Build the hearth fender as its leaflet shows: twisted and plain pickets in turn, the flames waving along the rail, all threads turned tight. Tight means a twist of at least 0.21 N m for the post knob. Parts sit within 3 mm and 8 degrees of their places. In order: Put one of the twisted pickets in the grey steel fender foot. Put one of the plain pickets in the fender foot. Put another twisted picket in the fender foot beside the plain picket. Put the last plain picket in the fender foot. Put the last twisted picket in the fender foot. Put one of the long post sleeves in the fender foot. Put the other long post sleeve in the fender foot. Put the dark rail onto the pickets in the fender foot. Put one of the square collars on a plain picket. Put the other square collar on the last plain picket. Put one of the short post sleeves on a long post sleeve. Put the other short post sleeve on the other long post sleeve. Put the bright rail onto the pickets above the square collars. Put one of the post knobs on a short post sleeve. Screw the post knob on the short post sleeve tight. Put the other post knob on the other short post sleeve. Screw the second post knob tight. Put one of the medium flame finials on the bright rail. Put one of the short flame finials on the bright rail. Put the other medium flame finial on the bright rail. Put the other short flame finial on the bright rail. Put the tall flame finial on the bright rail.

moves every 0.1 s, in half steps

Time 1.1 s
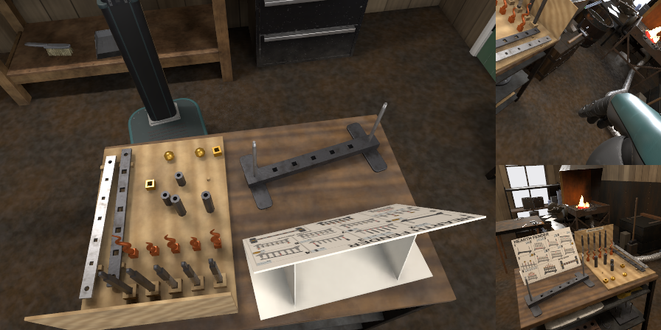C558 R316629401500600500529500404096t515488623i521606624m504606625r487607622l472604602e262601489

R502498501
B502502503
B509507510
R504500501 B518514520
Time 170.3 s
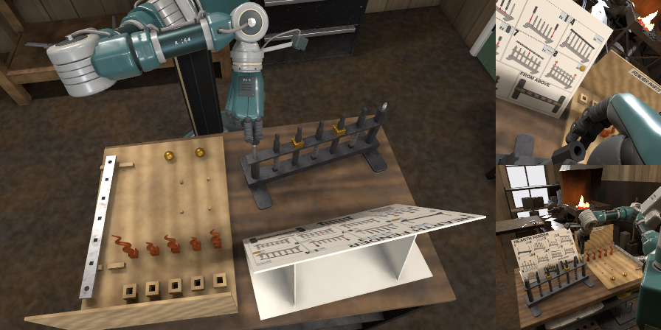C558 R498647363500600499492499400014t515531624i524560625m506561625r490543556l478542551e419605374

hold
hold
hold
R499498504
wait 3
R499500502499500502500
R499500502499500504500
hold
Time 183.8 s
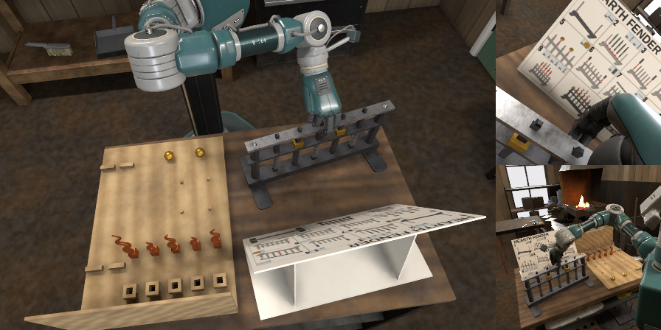C558 R540660377499600498531499405022t514528624i523565625m506565626r490543556l478542551e454603374

hold
R499496502
R499500502
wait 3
Rt500519495i499491498m500490496
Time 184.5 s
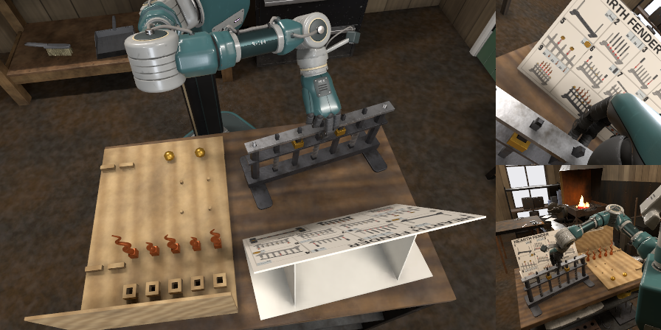C558 R540661377499600498531499405022t514528624i523565625m506565626r490543556l478542551e454603374

R500490503t500506499i500497500m500496499
R500472503t500499500i500501500m500501500
R499452504500498500500e491478509
R486446505500492500500t500498500i500503500m500503500e474478506
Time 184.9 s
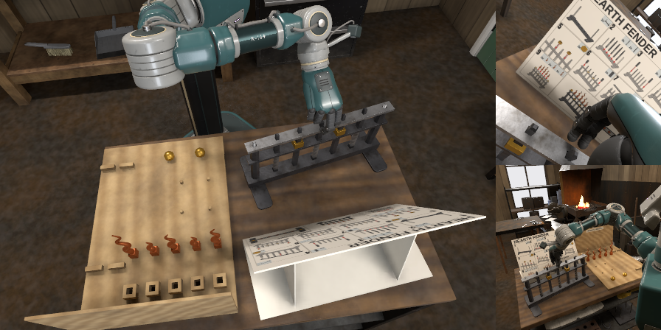C558 R540656377500600498531498405023t514528624i523566625m506566626r490543556l478542551e453601375

R472452504500482500500t501492500i500508500m500508500r500498504l501498502e454488499
R446464503500472500500t501492500i500508500m500508500r500499504l500499503
R422476505502462501500r500498507l501498506
R403494508502454501500l500499503
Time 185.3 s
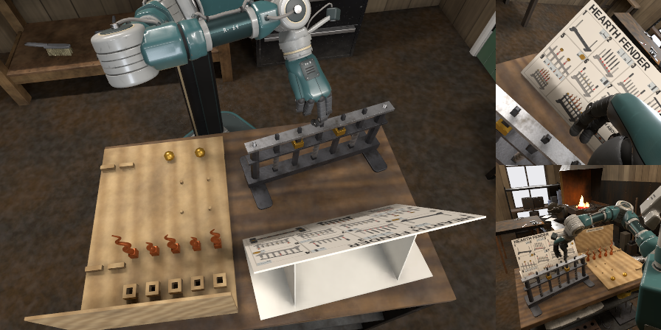C558 R529648377499600499549499413039t515520624i523574625m506574626r490541560l478541554e437601373

R396508511500448500500r500500504
R395522513500444500500m501500499r500500502l500500502
R399530513502442501500r500500502
R402538513502442501500
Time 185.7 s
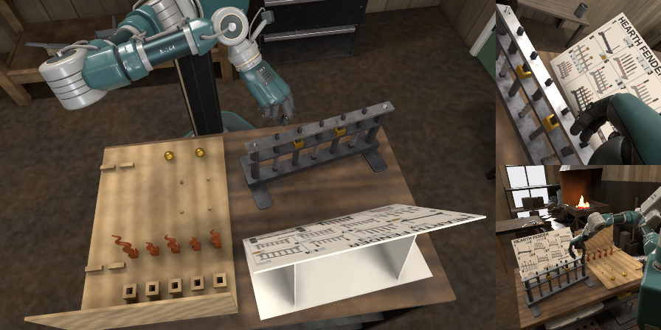C558 R507652379500600499579500439040t515519624i523574625m506574625r490541564l478540557e407615375

R405542512502440501500r500500502l500500502
R407546512500440500500
R409548513500440500500
R409554513502440501500l501499501
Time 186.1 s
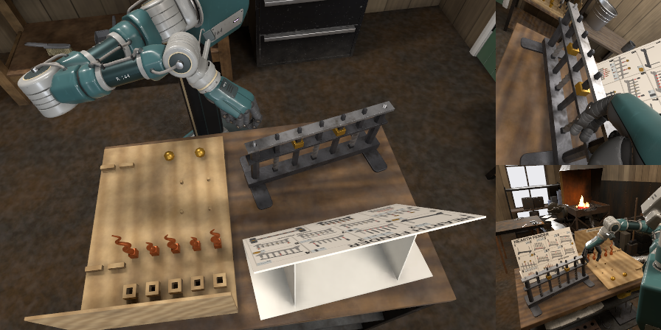C558 R487662382500600500597500478040t515519624i523574625m507574625r490541566l478540559e383632387

R412558513502440501500e430566573
R414564509500442500500
R417568509499444502500
R424576509499448502500
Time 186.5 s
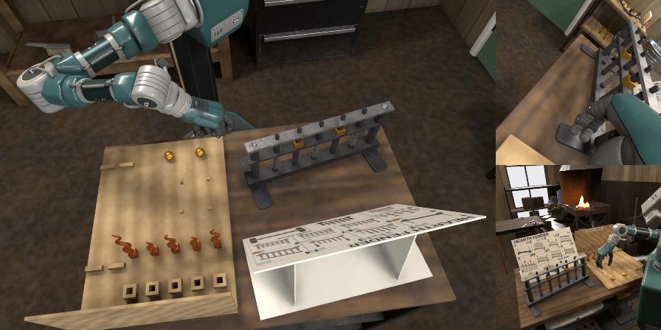C558 R468675384500600500598500519040t515519624i523574625m507574625r490541566l479539560e370644402

R434578509499454502500
R455570507499464502500e484514528
R476556502502474501500e497508508
R492532501500486500500
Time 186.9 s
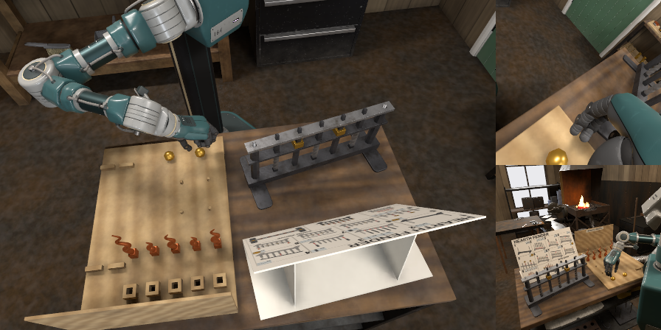C558 R458690385500600501589500545040t515519624i523574625m507574625r490541566l479539560e366648408

R499510502499494502500
hold
hold
hold
hold
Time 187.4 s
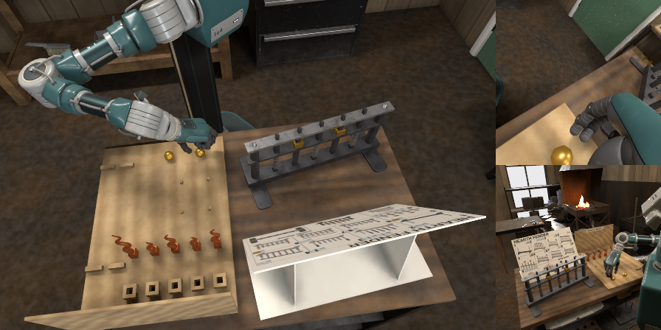C558 R458691385499600500588501547040t515519624i523574625m507574625r490541566l479539560e367648408

R502516501
R502530501
R502534501
R500528503
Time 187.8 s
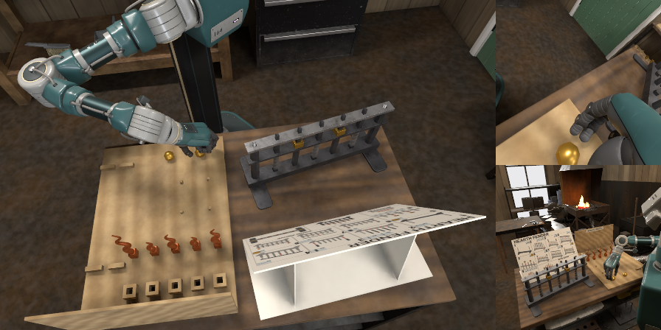C558 R458696385499600501588501547040t515519624i523574625m507574625r490541566l479539560e367647408

R500516503
hold
hold
hold
Rt500505500i500495500m500496500
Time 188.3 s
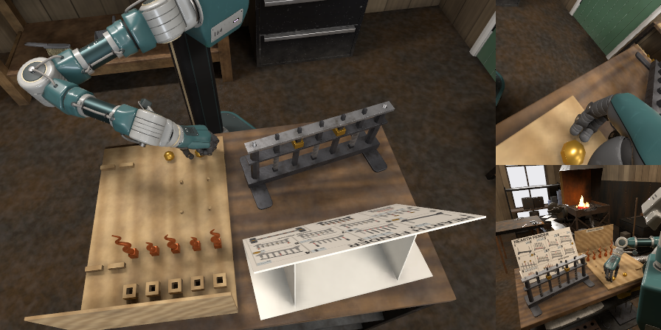C558 R458699385499600500588501547040t515519624i523574625m507574625r490541566l479539560e366647408

hold
Ri500495500m500496500
Rt500503500i500495500m500496500
Rt500503500i500495500m500496500
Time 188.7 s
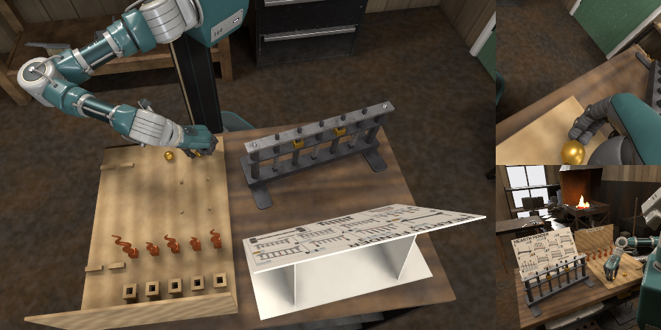C558 R458699385499600500588501547029t515524624i523568625m507569625r490541566l479539560e366647408

Rt500503500i500495500m500496500
Rt500503500i500495500m500496500
Rt500499500i501500500m500496500
Rm500495500
Rt500506499i500496499m500499499r500500499l500500499
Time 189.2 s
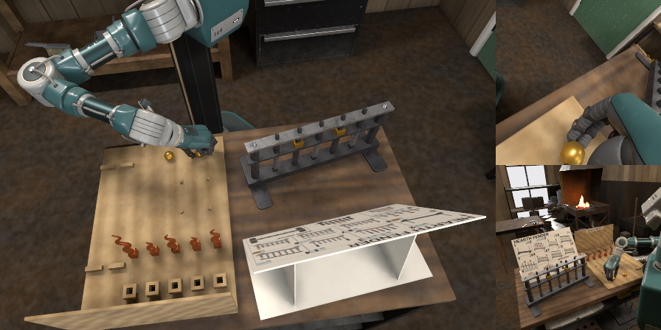C558 R458699385499600500588501547026t515524624i524565626m507564625r490541566l479539560e366647408

Rt501514497i499492498m499497498r500500497l500500498
Rt501512498i499494499m499499499l501500497
R502490501t501509498r500500497
R506472502t501509498m500496499r500500497l501501497
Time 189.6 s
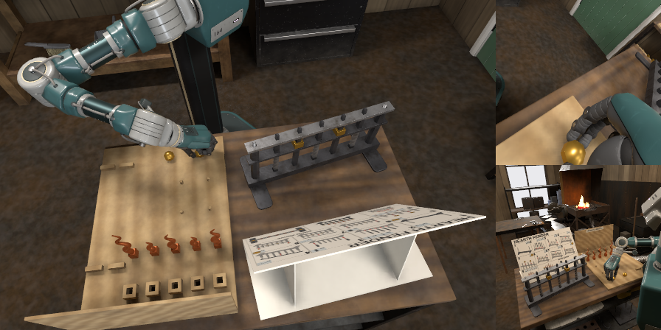C558 R458698385499600500588501547023t515527624i524564626m506565625r490540564l479539557e366647408

R525452503t501510498i499493498m500495498r500500497
R548440505m500494498r500500497l500500498
R570440506t501512497i498492498r500500497l500500498
R584442507500502500500t501514496i498492497m500493497l500500498
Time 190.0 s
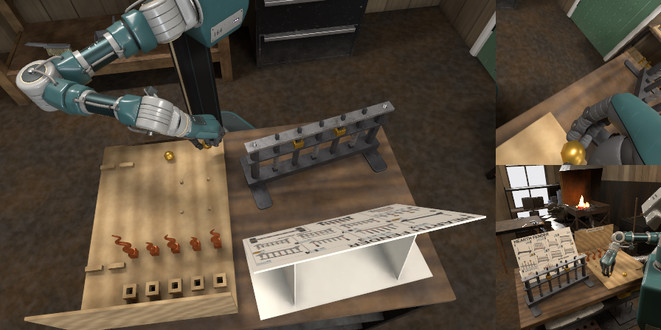C558 R467687385499600500588501547022t515527624i524564626m506565625r490540560l479539554e372642399

R593446508500506500500t501516495i498491497r500501497l500501498
R596450510501512498500l500501498
R596452510500516497500
R596454510498518499500r499501498l500501499e575444448
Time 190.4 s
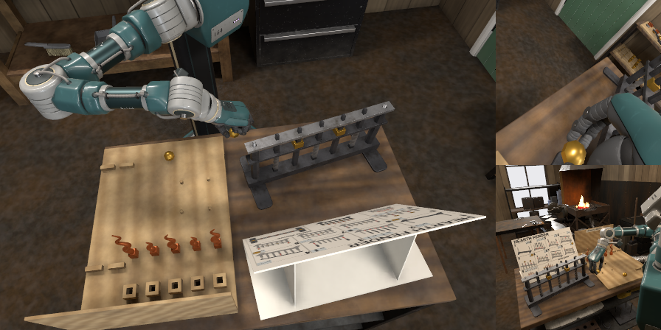C558 R487676387499600501591501540021t515528624i524563625m506565625r490541557l479540552e386632385

R596456510500518500500
R599456510500520500500
R599458510500522497500
R598460512500522497500
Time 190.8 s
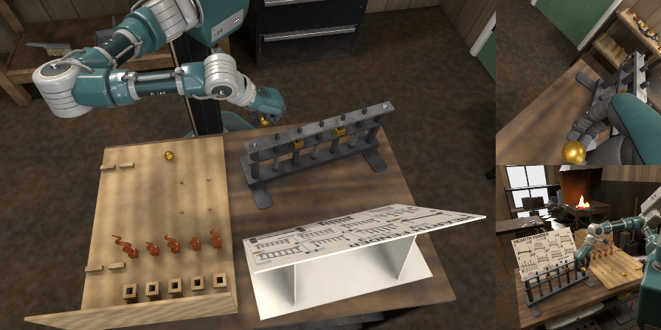C558 R508667388499600501596501527021t515528624i524563625m506565625r490542556l478541551e404619375

R599460510498522499500
R599462510498522499500e594442489
R602462509498520499500e594444496
R600464508500520500500e595450502
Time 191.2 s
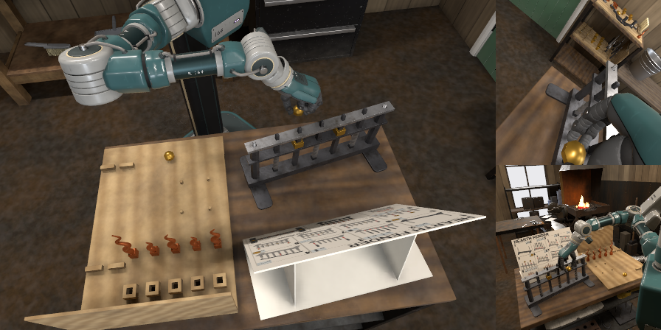C558 R529659390499600500599501512021t515528624i524563625m506565625r490542556l478541551e425607372

R600466508501520498500e596456508
R601468507498520499500
R601470507498518499500
R601472507498516499500
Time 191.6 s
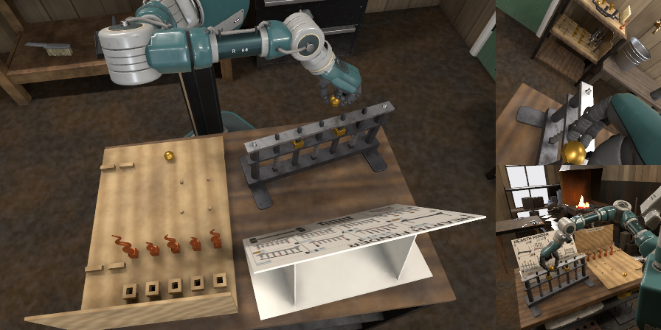C558 R551653391499600500600501498021t515528624i524563625m506565625r490542556l478541551e446598375

R602478505498512499500
R604482503e598494529
R596492500
R582504500498502499500
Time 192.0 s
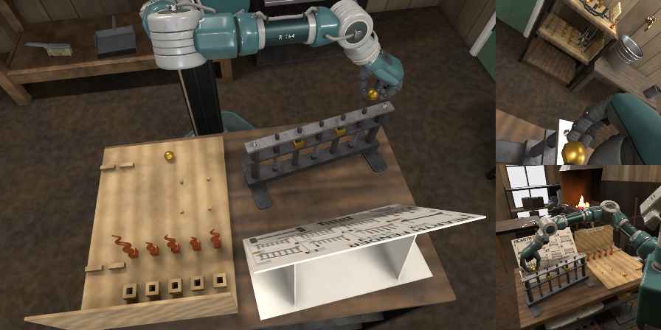C558 R573649391499600500600501492021t515528624i524563625m506565625r490542556l478541551e467597381

R557514499
R530522499
R511520498
hold
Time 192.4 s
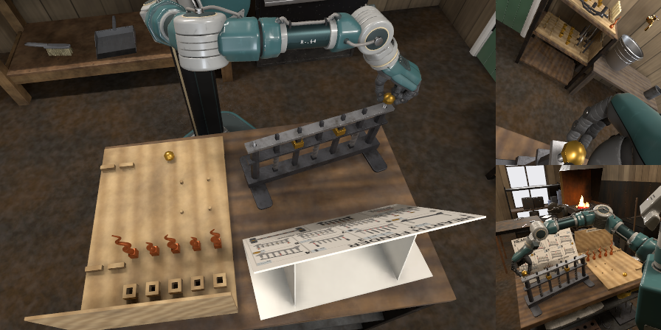C558 R581653390499600500600501491021t515528624i524563625m506565625r490542556l478541551e475600383

hold
hold
hold
R498500503504496498500
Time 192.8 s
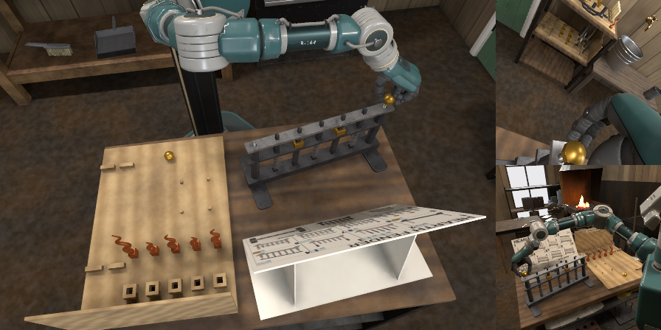C558 R581653390500600499600500491021t515528624i524563625m506565625r490542556l478541551e475600383

R496502505505494496500
R498504503504496498500
R499504504
R499506504
